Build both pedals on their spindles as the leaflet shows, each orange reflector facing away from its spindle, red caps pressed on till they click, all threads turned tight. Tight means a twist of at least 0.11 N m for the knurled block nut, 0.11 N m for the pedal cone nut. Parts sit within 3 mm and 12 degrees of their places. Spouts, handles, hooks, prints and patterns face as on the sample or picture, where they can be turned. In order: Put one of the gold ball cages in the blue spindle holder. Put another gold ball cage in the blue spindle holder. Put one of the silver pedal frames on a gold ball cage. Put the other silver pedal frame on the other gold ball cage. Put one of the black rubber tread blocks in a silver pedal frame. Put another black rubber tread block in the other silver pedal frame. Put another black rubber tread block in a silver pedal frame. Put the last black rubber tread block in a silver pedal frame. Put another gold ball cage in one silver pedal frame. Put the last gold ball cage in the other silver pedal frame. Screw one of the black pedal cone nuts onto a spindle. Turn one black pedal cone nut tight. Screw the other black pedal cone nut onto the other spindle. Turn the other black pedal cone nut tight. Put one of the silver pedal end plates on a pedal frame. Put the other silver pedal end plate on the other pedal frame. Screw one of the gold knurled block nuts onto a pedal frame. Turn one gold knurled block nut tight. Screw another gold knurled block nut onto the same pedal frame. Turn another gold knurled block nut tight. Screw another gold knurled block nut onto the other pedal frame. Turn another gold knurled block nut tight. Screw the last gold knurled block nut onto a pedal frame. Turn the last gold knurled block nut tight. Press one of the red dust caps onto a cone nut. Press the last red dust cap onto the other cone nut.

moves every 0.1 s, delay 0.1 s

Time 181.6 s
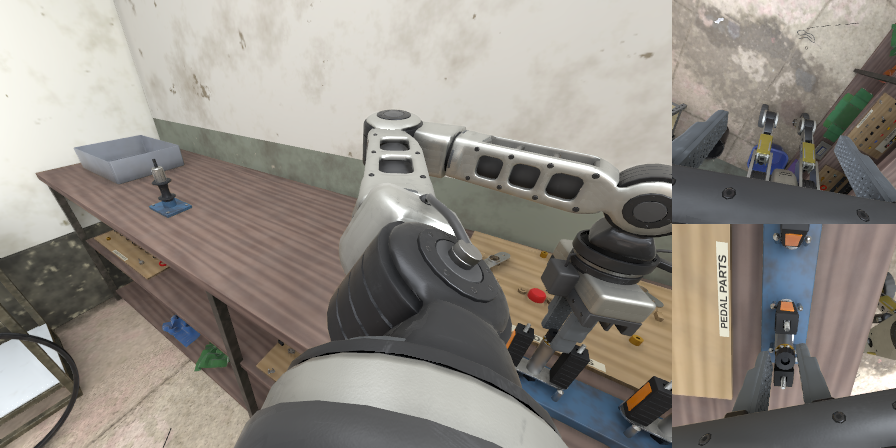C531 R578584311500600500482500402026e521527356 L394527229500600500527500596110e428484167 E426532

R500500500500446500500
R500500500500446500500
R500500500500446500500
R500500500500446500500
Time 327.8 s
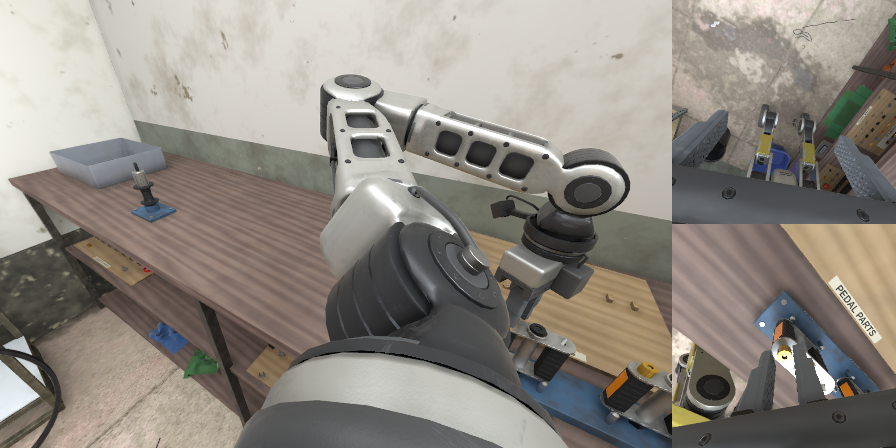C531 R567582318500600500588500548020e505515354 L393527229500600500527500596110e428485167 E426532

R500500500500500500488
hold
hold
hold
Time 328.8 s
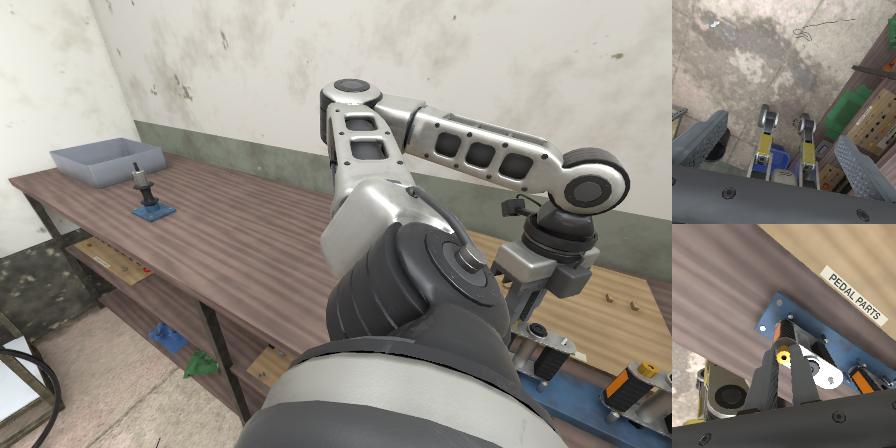C531 R567582318500600500600500508014e505517354 L393527229500600500527500596110e428484167 E426532

R500500500500554500500
R500500500500554500500
R500500500500554500500
R500500499499554500500
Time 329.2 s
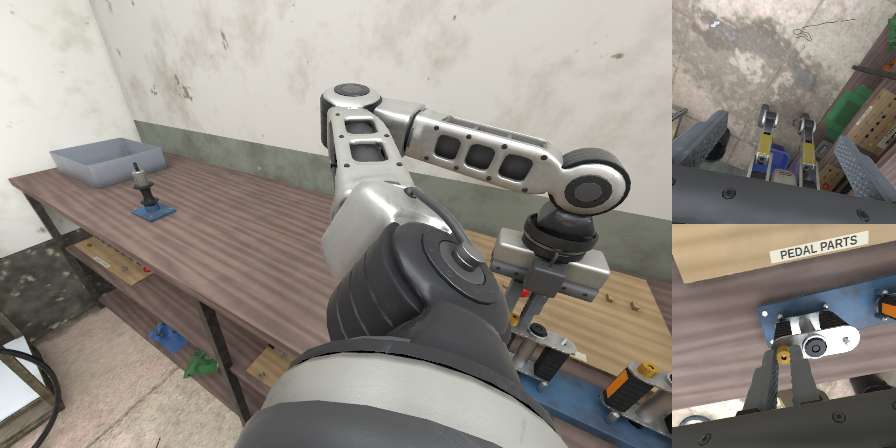C531 R567582318500600500580500440014e505518354 L393527229500600500527500596110e428484167 E426532

R500500499499554500500
R500500500500554500500
R500500500500554499500
R500500500499554500500
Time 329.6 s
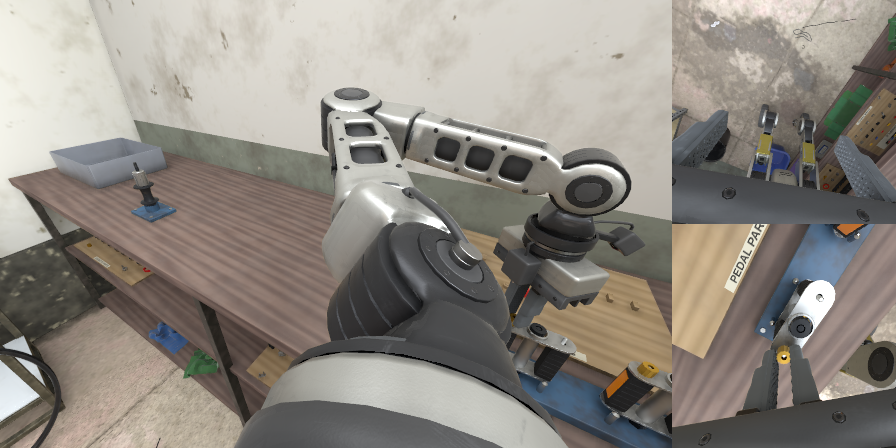C531 R567582318500600500500500400014e505520355 L393527229500600500527500596110e428484167 E426532

R500500500499554500500
R500500500500554500500
R499500500500554500500
R499500500500554500500
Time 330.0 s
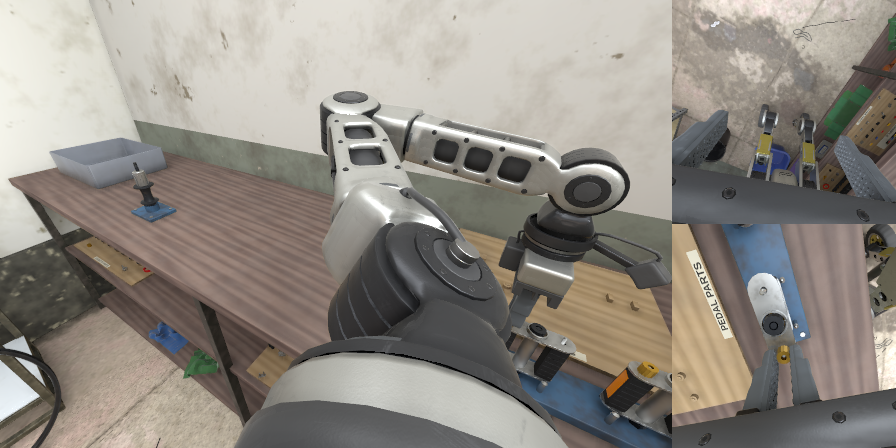C531 R567582318500600500434500425014e505521355 L393527229500600500527500596110e428484167 E426532

R500500500500554500500
R500500500500554500500e500506501
R500500500499554500500
R500500500499554500500
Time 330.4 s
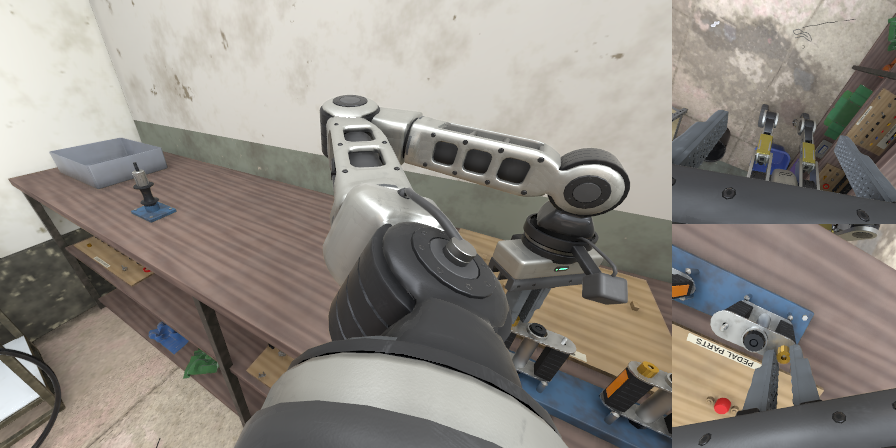C531 R567582318500600500400500507014e505523355 L393527229500600500527500596110e428485167 E426532

R500500500500554500500
R500500500500554500500
R500500500500554500500
R500500500500554500500
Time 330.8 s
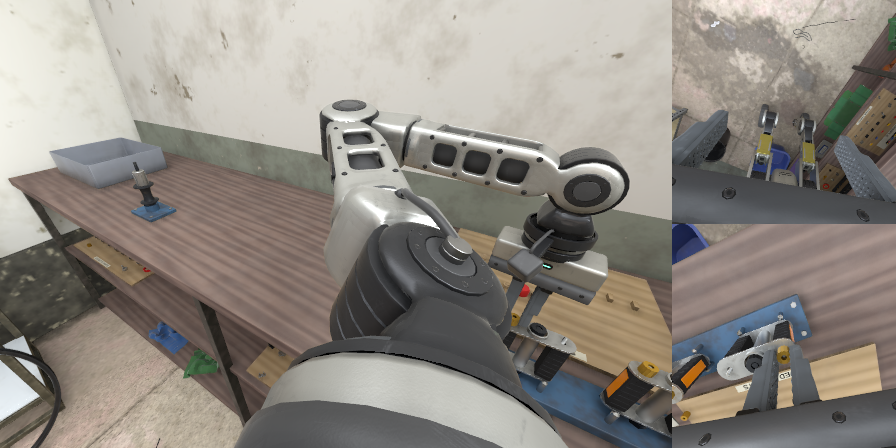C531 R567582318500600499430500571014e505523355 L393527229500600500527500596110e428484167 E426532

R500500500500555499500
R500500500500551499510
R500500499500531500506
hold
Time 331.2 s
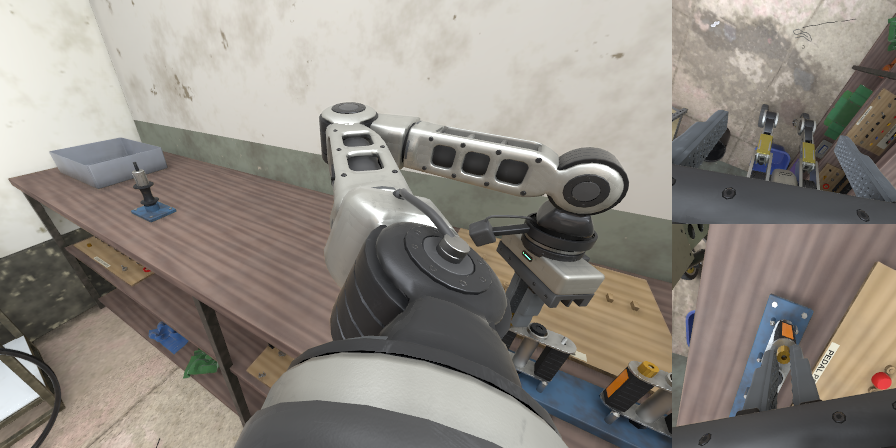C531 R567582318500600500509500600024e505524356 L393527229500600500527500596110e428484167 E426532

R500499500500501500500
R500499501500497500500
R500500500500477500500
R500500500500456500500
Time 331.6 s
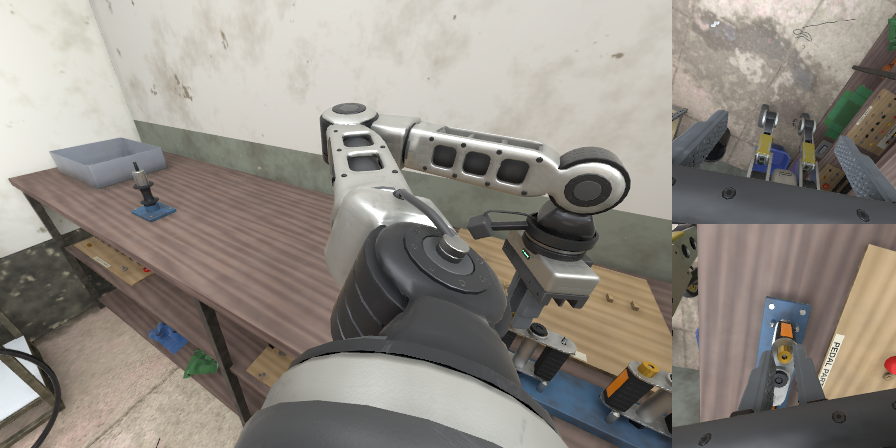C531 R567582318500600500511500599020e505524356 L393527229500600500527500596110e428484167 E426532

R500500500500448500500
R500500500500446500500
R500500500500446500500
R500500500500446500500
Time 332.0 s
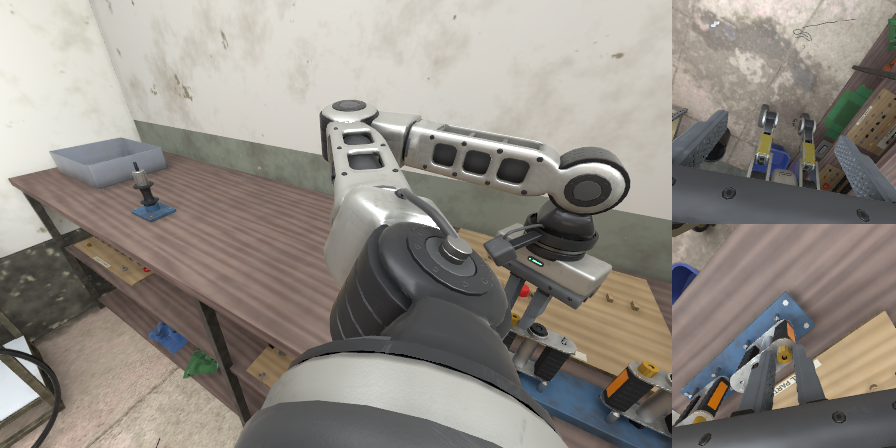C531 R567582318500600500441500581020e505523355 L393527229500600500527500596110e428484167 E426532

R500500500500446500500
R500500500500446500500e501502500
R500500500500446500500
R500500500500446500500
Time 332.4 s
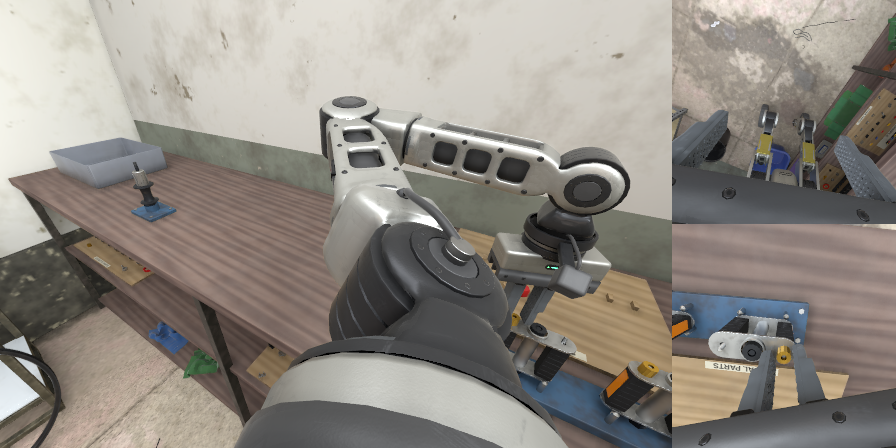C531 R567582318500600500401500512020e505523355 L393527229500600500527500596110e428484167 E426532

R499500500500446501500
R500500500500446500500
R500500500500446500500
R500500500500446500500
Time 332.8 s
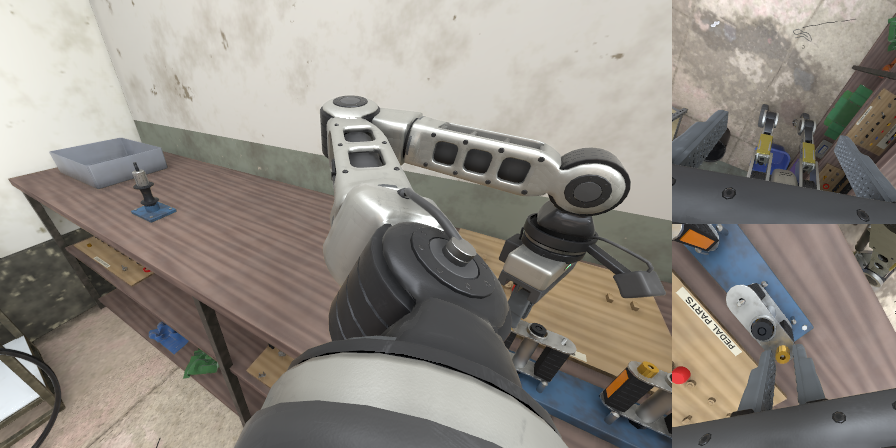C531 R567582318500600500424500435020e505522355 L393527229500600500527500596110e428484167 E426532

R500500500500446500500
R500500500500446500500
R500500500500446500500
R500500500500446500500
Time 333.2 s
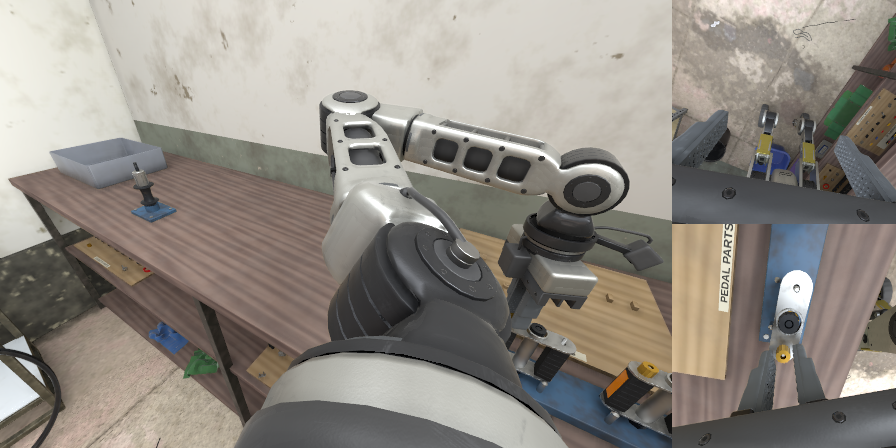C531 R567582318500600500496500400020e505520355 L393527229500600500527500596110e428484167 E426532

R500500500500446500500
R500500500500446500500
R500500500500446501500
R500500500500446501500
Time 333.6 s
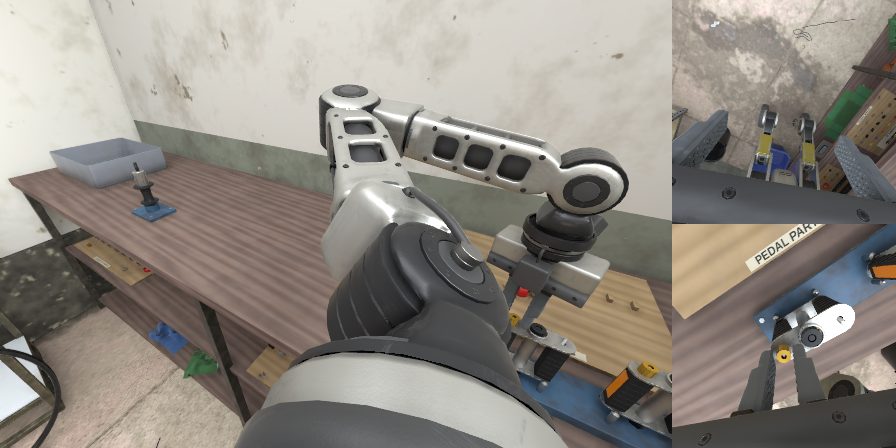C531 R567582318500600500571500429020e505518354 L393527229500600500527500596110e428484167 E426532

R500500500500446500500
R500500500501446500500
R500500500500446500500e501499499
R500500500500450500500
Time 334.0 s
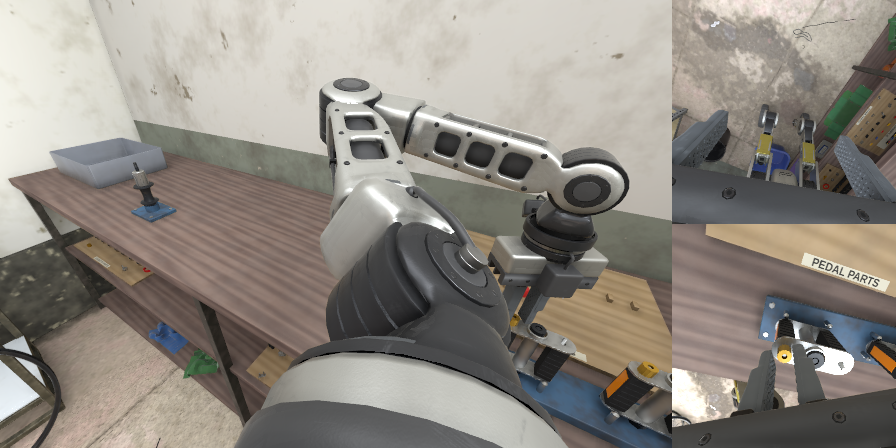C531 R567582318500600500599500514020e505516354 L393527229500600500527500596110e428484167 E426532

R500500500500469500500
R500500500500489500500
hold
R500500500500500500489
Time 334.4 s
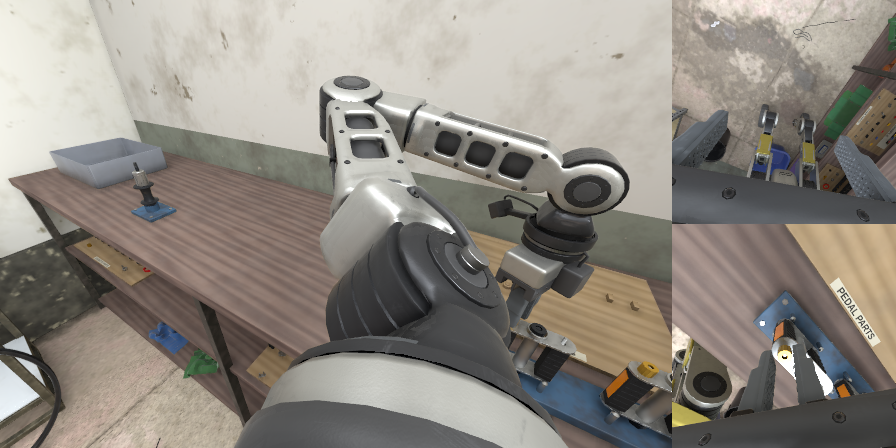C531 R567582318500600500586500550020e505516354 L393527229500600500527500596110e428484167 E426532

hold
hold
hold
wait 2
R500500500500523500500
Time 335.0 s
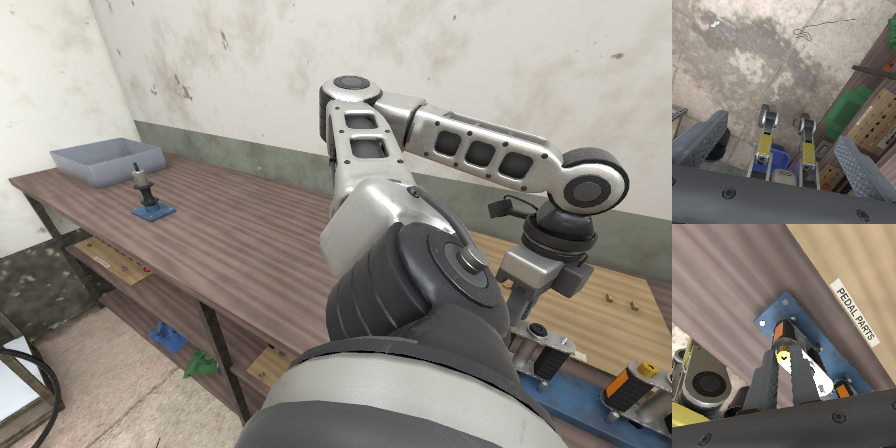C531 R567582318500600500586500550014e505516354 L393527229500600500527500596110e428484167 E426532

R500500500500546500500
R500500500500554500500
R500500500500554500500
R500500500500554500500
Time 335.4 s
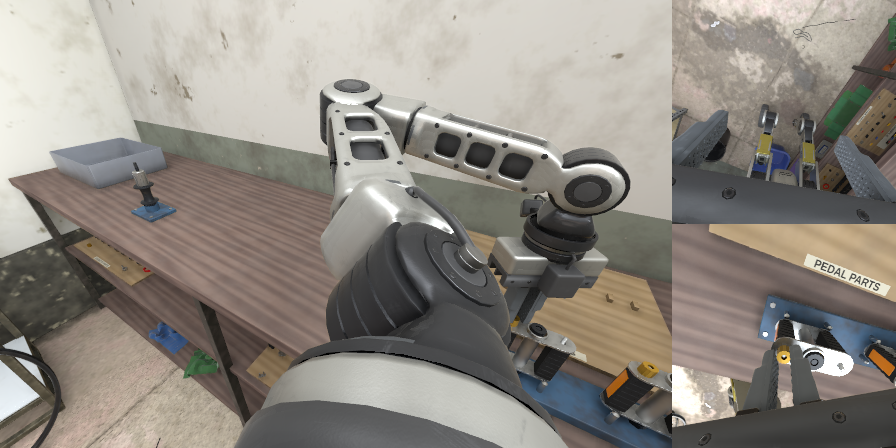C531 R567582318500600500597500477014e505517354 L393527229500600500527500596110e428484167 E426532

R500500500500554500500
R500500500500554500500
R500500500499554500500
R500500500499554500500
